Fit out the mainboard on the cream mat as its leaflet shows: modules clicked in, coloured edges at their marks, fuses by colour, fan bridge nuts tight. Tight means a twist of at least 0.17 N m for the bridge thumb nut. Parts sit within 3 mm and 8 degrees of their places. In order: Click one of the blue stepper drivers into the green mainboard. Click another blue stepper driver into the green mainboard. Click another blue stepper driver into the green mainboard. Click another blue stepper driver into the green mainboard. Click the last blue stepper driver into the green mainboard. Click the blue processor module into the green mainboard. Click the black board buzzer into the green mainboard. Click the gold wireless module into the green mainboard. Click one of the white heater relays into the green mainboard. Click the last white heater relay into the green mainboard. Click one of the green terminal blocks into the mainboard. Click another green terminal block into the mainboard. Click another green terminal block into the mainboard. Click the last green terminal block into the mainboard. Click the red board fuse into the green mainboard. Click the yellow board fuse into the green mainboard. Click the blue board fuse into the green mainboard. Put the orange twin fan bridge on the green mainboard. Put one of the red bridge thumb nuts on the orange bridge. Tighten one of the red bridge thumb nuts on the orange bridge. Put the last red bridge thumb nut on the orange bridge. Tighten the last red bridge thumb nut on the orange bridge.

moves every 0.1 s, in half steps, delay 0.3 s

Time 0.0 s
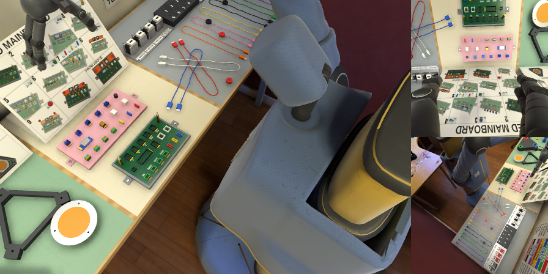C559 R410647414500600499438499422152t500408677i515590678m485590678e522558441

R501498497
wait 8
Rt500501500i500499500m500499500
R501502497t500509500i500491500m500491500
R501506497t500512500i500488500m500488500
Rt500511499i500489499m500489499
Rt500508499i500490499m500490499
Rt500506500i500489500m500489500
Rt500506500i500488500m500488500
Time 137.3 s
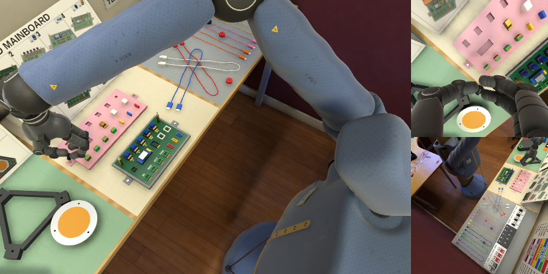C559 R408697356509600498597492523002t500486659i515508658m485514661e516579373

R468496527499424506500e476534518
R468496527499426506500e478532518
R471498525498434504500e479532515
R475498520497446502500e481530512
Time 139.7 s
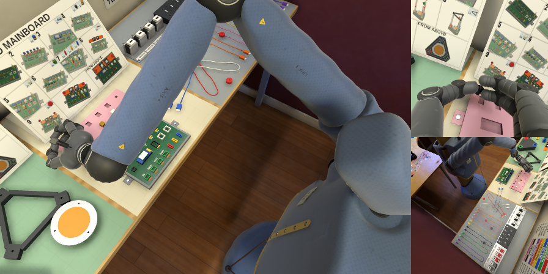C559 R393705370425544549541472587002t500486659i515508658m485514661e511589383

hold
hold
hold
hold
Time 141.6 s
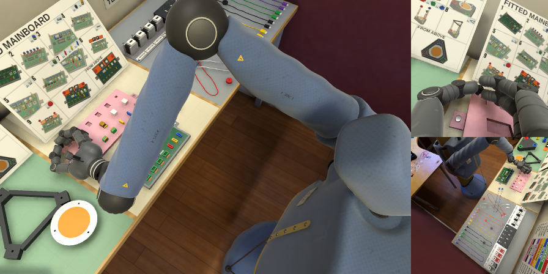C559 R394710370420523555548470582002t500486659i515508658m485514661e501598369

hold
hold
R502496499499500498500
hold
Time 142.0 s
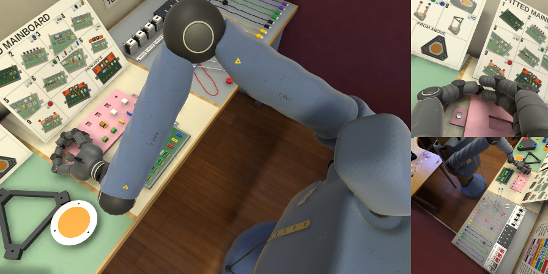C559 R394712370420523555548470582002t500486659i515508658m485514661e500599369

hold
R502500499
hold
R502500499
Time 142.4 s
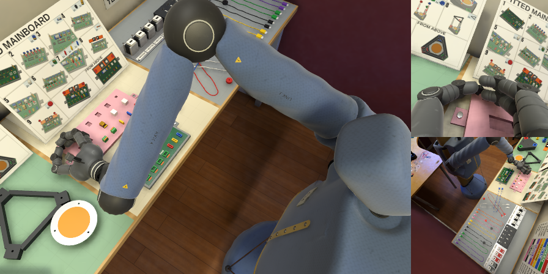C559 R394712370420524555548470582002t500486659i515508658m485514661e500599369

R502500499
hold
hold
hold
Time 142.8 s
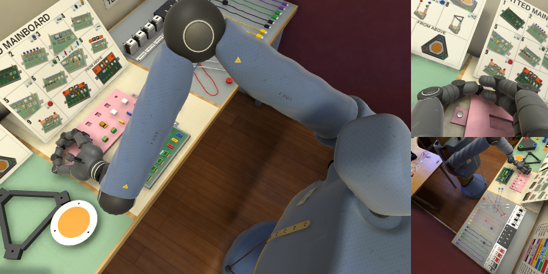C559 R394712370420524555548470582002t500486659i515508658m485514661e500599370

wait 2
R500500500
R502502499
hold
R502500496
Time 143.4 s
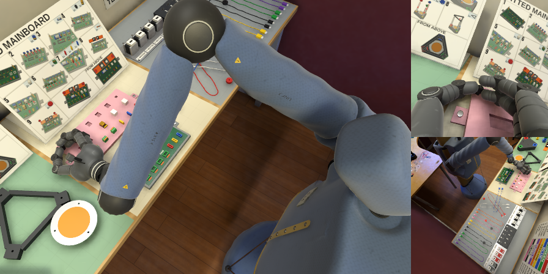C559 R394712370420524555548470582002t500486659i515508658m485514661e500599369

hold
R503500498
R503500498
hold
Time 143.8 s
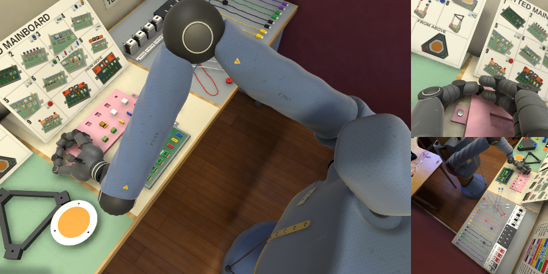C559 R394713370420524555548470582001t500487659i515508658m485514661e499600369

hold
hold
Rt500503498i500499500m500496498
R501498497t500501499i500499500m500498499
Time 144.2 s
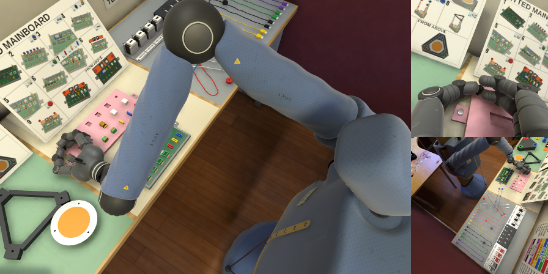C559 R394713370420524555548469582001t500487659i515508658m485514661e499600369

Rt500499500i500501500m500501500
Rt500498500i500503500m500502500
R502498499t500496500i500505500m500503500
Rt500495500i500505500m500504500
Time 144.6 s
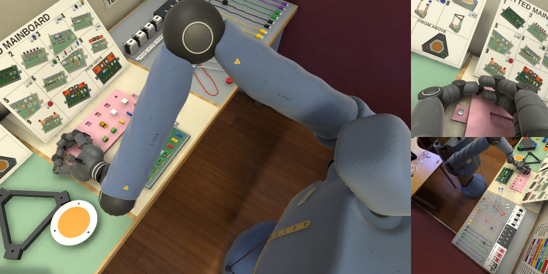C559 R394713369420524555548469582001t500487659i515507658m485514661e499600369

Rt500493500i500510501m500508500
Rm500504499
hold
Ri500503501
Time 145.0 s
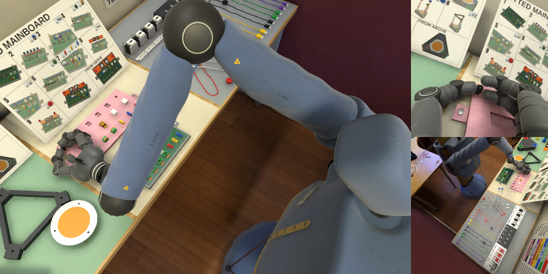C559 R394713369420524555548470582010t500482659i515512658m485518661e499600369

hold
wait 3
R502492499
R502488499
R502480499
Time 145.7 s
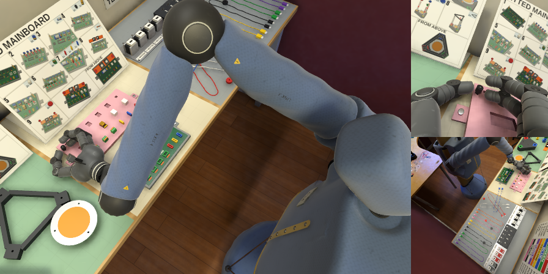C559 R394713369420524555548470582020t500478659i515520660m485521660e499600369

R502476499
R502470499497502495500
R502470499493502488500
R502474499486504481500
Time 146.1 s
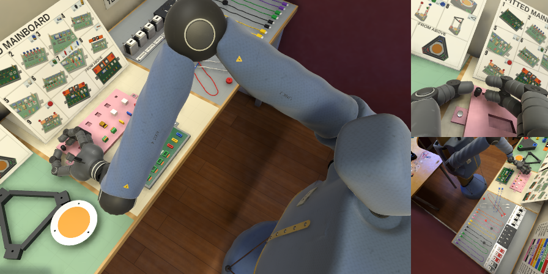C559 R394710369420524555548470582020t500478659i515520660m485521660e500599370

R502482499478506472500m500499500e538472568
R503484498471506464500e541476581
R503486498465506458500e538488587
R502490499460508452500
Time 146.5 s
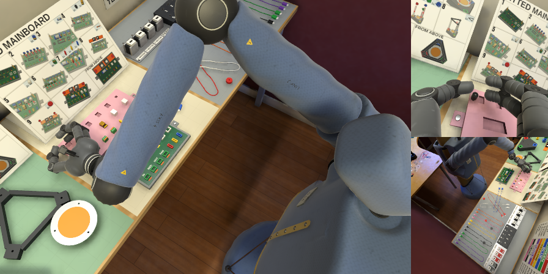C559 R395706369425537555547471583020t500478659i515520660m485521660e505593376

R502494499458510448500t500501499
R501496497457510447500i500499500m500499500
R501500497457508449500t500501500
R500504500458508451500
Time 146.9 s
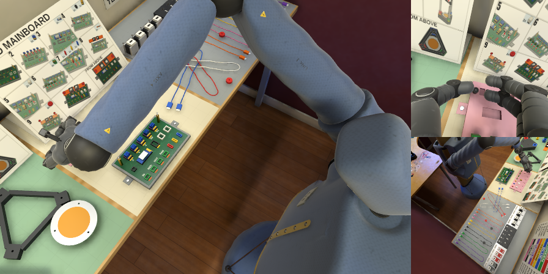C559 R396705369445570545544479587020t500478659i515520660m485520660e513590391

R501508502461508453500e464546494
R500510500467508459500t500502499i500498500m500499500e462530465
R501512497473508465500t500501500i500499500e462526455
R502510499482506476500
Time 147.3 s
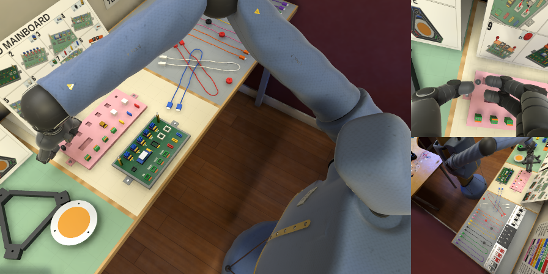C559 R396706369477595521544491589018t500479659i515519660m485519660e512597400

R500512500488502484500
hold
hold
hold
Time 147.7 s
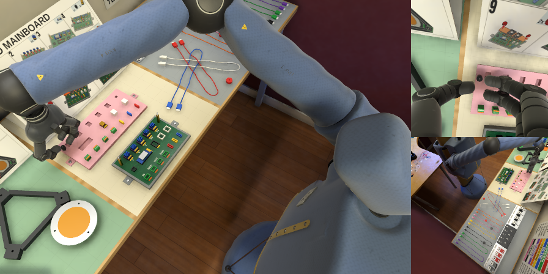C559 R397708368499600504546497589016t500480659i515518660m485518660e505602394

hold
hold
R501506497
R500514496499500498500
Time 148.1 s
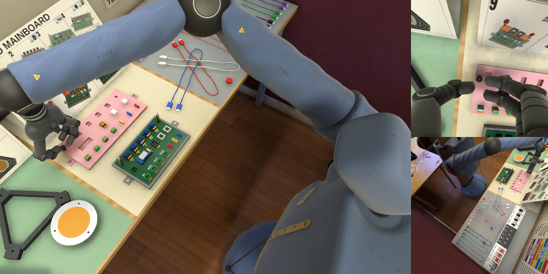C559 R397709368501600502546497589016t500480659i515518660m485518660e504603393

R500518496
R501518497
R502514499
R502510499
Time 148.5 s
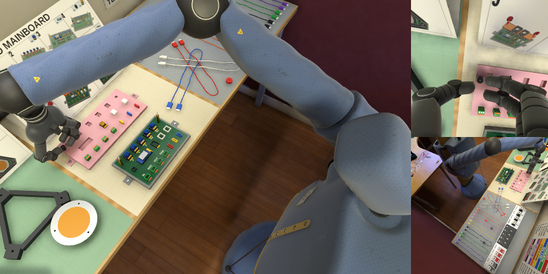C559 R397712368502600502546497589016t500480659i515518660m485518660e503605393

R502504499
Rt500504500i500496500m500496500
R502498499t500505500i500495500
Ri500495500m500496500
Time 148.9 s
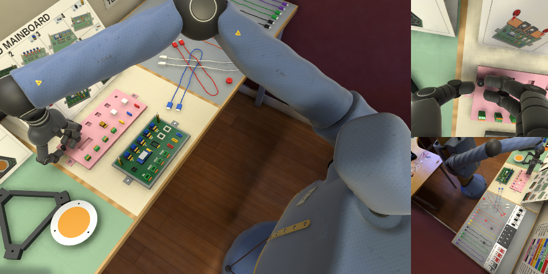C559 R397715368502600502546497589016t500480659i515518660m485518660e502606394

Rt500504500i500495500m500496500
Rt500499500i500501500m500496501
Ri500501500m500496501
Rm500495500
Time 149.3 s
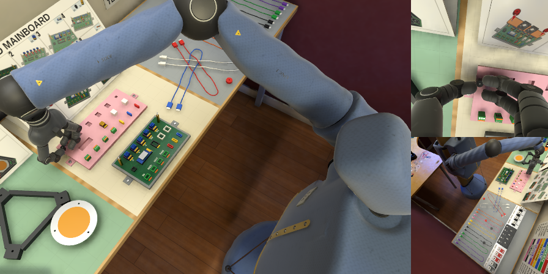C559 R397715368502600502546497589008t500484659i515514660m485514660e502607394

Rt500501499i500498499m500499499
Rt500504498i500497498m500499498
Rt500506497i500495498m500498498
Rt500506497i500495498m500497498
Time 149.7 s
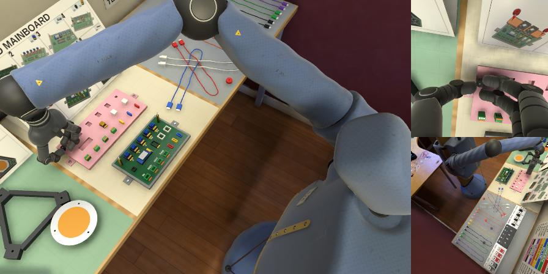C559 R397715368502600502546497589006t500483659i515515660m485509660e502607394

Ri500494498
hold
R501488497t500504498m500499500
R503472498t500503499i500495498m500501501
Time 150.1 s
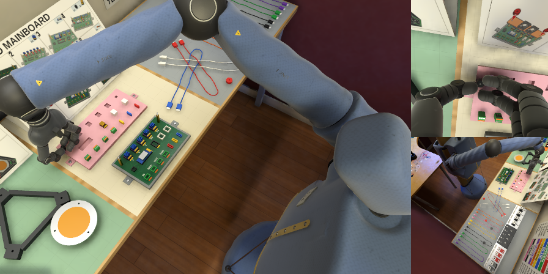C559 R397715368502600502546497589003t500485658i515515660m485507658e502607394

R510450496501506502500t500502499i500496498
R521432492501512502500m500502501e522458491
R544424484500526500500e538442497
R568428476500540500500e551436510
R586444472500550500500e556444529
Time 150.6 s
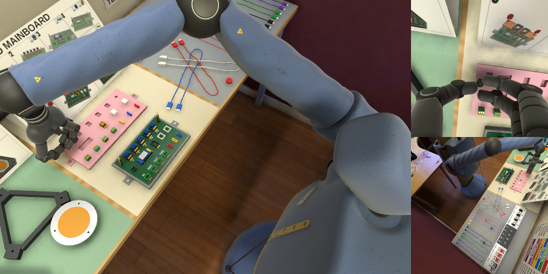C559 R398710368501600502548497588003t500485658i515514660m485507658e504604393

R594460470500554500500t500503498i500495498m500499500e557450535
R600478468500558500500t500504498e554462542
R604490466500560500500i500494498e548476550
R604504466499560498500t500505497i500494497m500498499e546480547
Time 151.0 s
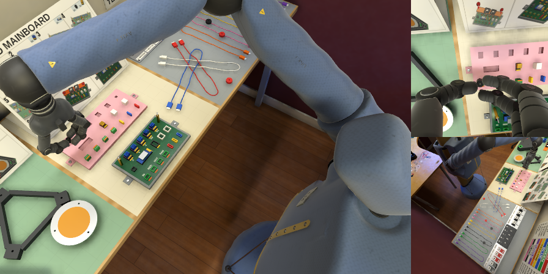C559 R410696363501600502569498573004t500485658i515514660m485508659e515590396

R601516465499560498500i500493497e537492548
R595534467499558498500e522516554
R585550470499552498500t500506497
R564562479499538498500m500499500
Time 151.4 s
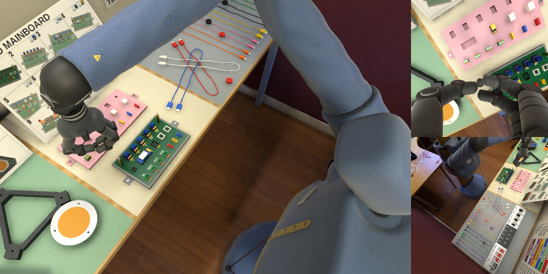C559 R431693357501600502593498537003t500485658i515514660m485507658e527582406

R542562483499524498500
R520550490499512498500
R507534496t500504498
R501516497t500502499i500494497m500502501
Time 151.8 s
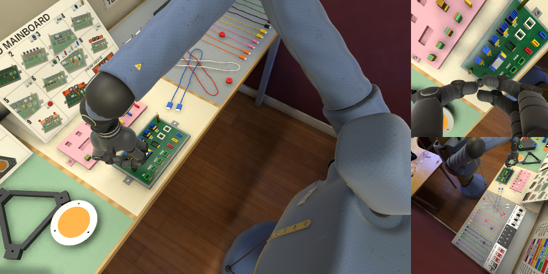C559 R449703351502600502600498501002t500486658i515515661m485506658e531587417

hold
Ri500495498
hold
hold
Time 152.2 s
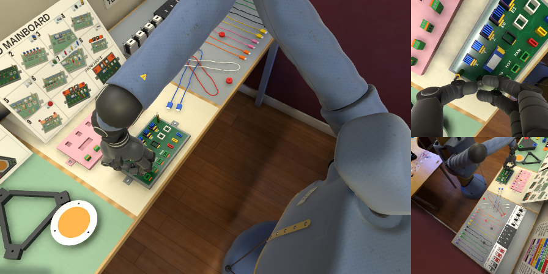C559 R452711350502600501600498496002t500486659i515514661m485506658e528592420

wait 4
R501502497506500501500
R501506497508502502500
R500506496507506500500
R501504497503506501500
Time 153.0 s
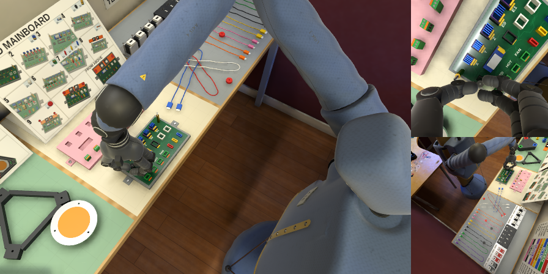C559 R452711350502600501600498496003t500486659i515514661m485507659e528592420

R502504499501490502500
R504502500500476500500
R502502499500494500500i500494497e499498498
R499502498500524500500
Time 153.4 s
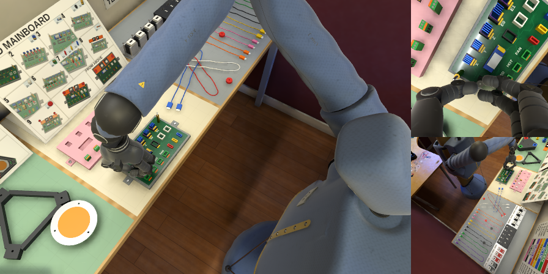C559 R451712350502600505600498493003t500486659i515514661m485507659e526592417

R497500499500540500500t500503499
R497500499500536500500i500494497m500499500
R501500497500508500500t500504499
R502500496500480500500t500505498i500493497m500498499
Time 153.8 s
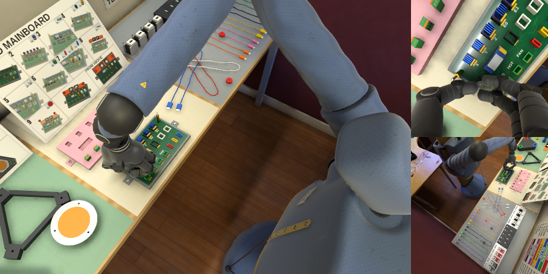C559 R452713350502600505600499494002t500486658i515514660m485507659e526591417

R502500496500478500500
Ri500493496
R502500499
hold
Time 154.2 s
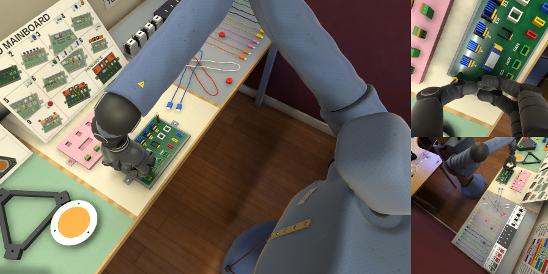C559 R451713350502600505599499487001t500486658i515514660m485506659e526592418

Rt500506497i500491496m500499499
R502502499494498501500t500510494i500488494m500495497
R502504499487500506500t500512493i500487493m500494497
R500508500489508505500
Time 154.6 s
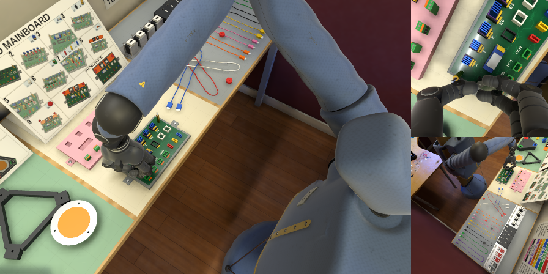C559 R451713350502600505600499491001t500486658i515514660m485505658e526592418

R501510497496516500500
R501510494499508498500
R501510494500496500500
R502512496500494500500
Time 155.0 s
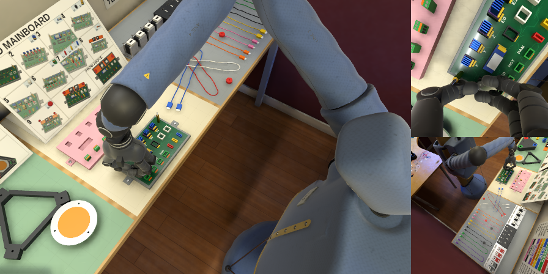C559 R451714350499600499599501489000t500487658i515513659m485501655e528595424

R502512496500496500500
hold
hold
hold
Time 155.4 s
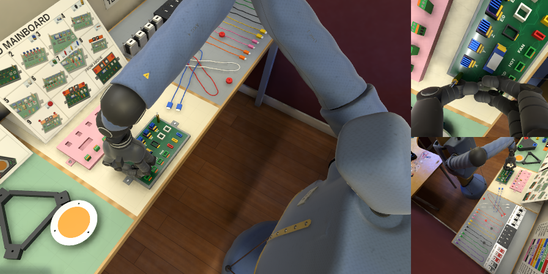C559 R451714350499600499599500488000t500487657i515514659m485500655e528596424

hold
R502502496
R502498496t500508496i500490496
Rt500503499i500496499m500499500
Rt500499500i500501500m500501500
Rt500498500i500502500m500502500
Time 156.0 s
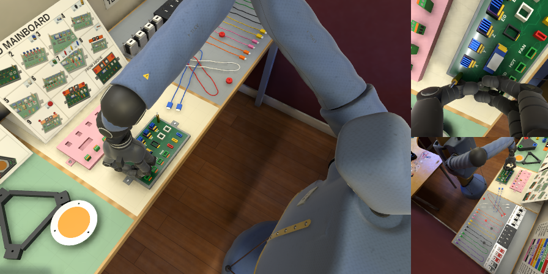C559 R451715350500600499599500489000t500487657i515514659m485500655e528596424

Rt500497500i500503500m500504500
Rt500496500i500504500m500505500
Rt500493501i500507500m500514502
Rt500495501i500508501m500514504
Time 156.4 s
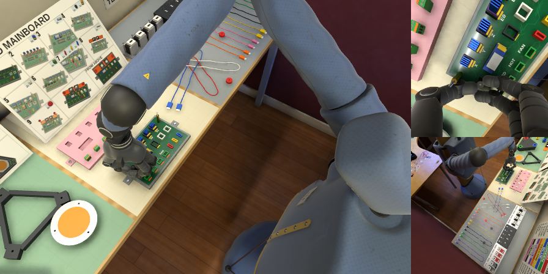C559 R451715350500600499599500489001t500485657i515515659m485502655e528596424

Rt500498501i500505501
Ri500498500m500506502
R501496497i500497500m500503501
R501486497i500497500e504492495
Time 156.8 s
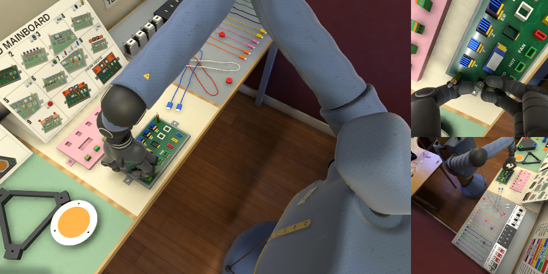C559 R451715350500600499599500488017t500479658i515522660m485515658e528596424

R501474497e510484494
R499452498500498500500
R495430503500496500500
R490414514500492500500
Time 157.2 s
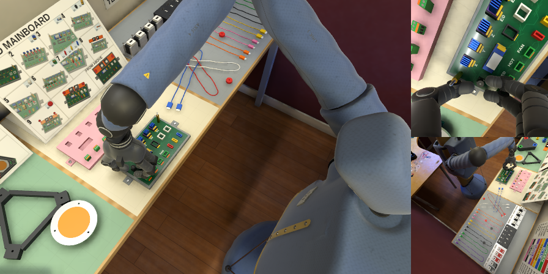C559 R451713350500600499599500488018t500479659i515520660m485519660e528595424

R482406523502486499500
R469410538502476499500t500501500e530450472
R461422550501468497500
R453440565501460497500t500502499i500499500m500499500
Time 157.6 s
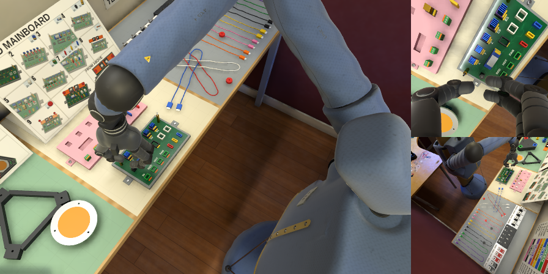C559 R450698352499600498600501493018t500479659i515520660m485519660e534588422

R447460573503456498500t500500499i500500501m500501500
R443484578503452498500t500502499i500499500m500499500
R441504579503452498500t500500501i500499500e479496471
R444530577503454501500t500500501e473508479
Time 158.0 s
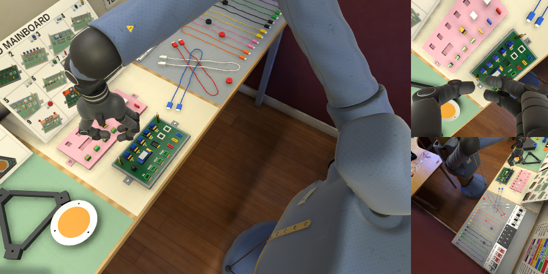C559 R441683365501600498598499518016t500480658i515519660m485519660e539579416

R449552570503458501500
R459572556503466501500
R467584542503474501500
R481586526504482502500
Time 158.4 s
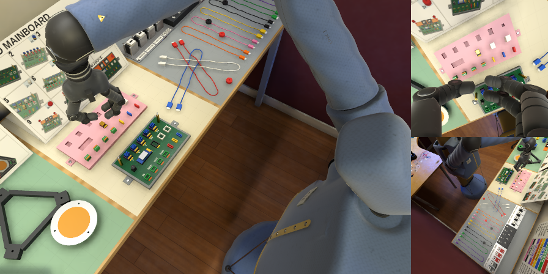C559 R429686382503600500586498550015t500481659i515519660m485518660e535578410

R490576514502490503500
R497554502501496502500
R501534497
R502514496
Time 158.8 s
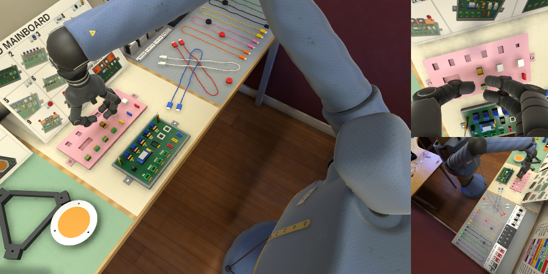C559 R423704390503600501576497565015t500481659i515518660m485518660e528585412

R501502497
hold
hold
R501506502
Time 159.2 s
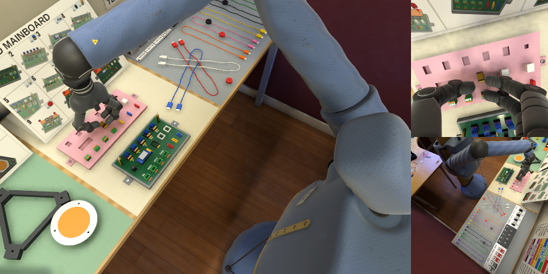C559 R423710391503600502576497565015t500481659i515518660m485518660e526590414

R502512503
R501516502
R502516499
R502516499
R502510499
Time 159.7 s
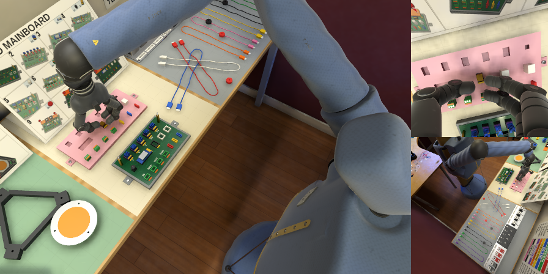C559 R423712391502600502576497565015t500481659i515518660m485518660e526591415

R501504497
R501502497
Rt500505500i500495501m500496501
Ri500496501
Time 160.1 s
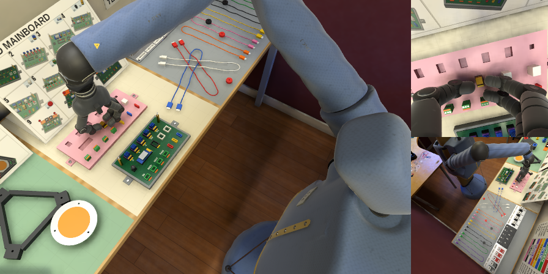C559 R423715391503600502576497565015t500481659i515518660m485518660e525592416

Ri500496500m500495500
Rt500504500i500495500m500495500
Rt500499500i500499500m500495500
Rm500495500
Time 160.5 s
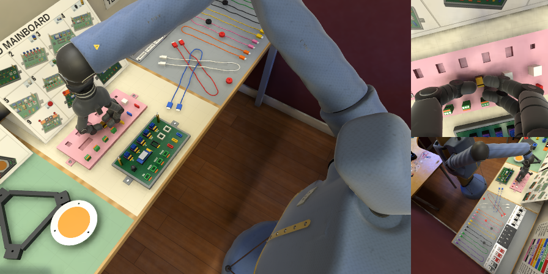C559 R423715391503600502576497565008t500484659i515515660m485515660e525593416

Rt500501499i500498499m500499500
Rt500504498i500497499m500499499
Rt500507497i500495498m500498498
Rt500507496i500494497m500497497
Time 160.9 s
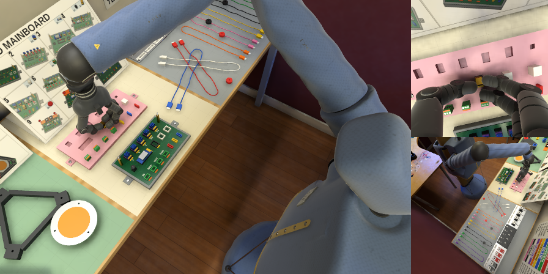C559 R423715391502600502576497565005t500484659i515513661m485510660e525593416

Rt500507496m500497498
Rt500507496i500493497
R501502497
R501506497
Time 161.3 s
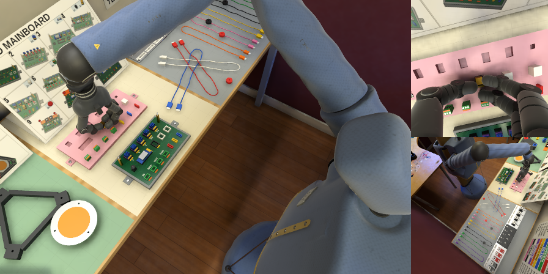C559 R423715391502600502576497565003t500485659i515514661m485508658e525593416

R501500497
R501484497
R510464494
R529450486
